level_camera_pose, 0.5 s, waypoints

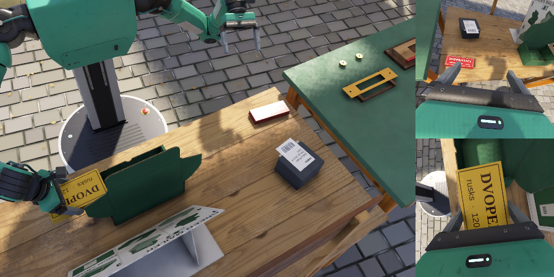R -341 1028 479, 42 87 25, 50 1 -86, 98. L 171 913 1008, 17 58 -80, -95 -11 -28, 110. Camera 1935, 4 83 56, 100 -5 0
R415757370542587525550501414098 L543728502517558420405489472110

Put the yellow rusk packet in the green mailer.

R457759390541588523550500413092
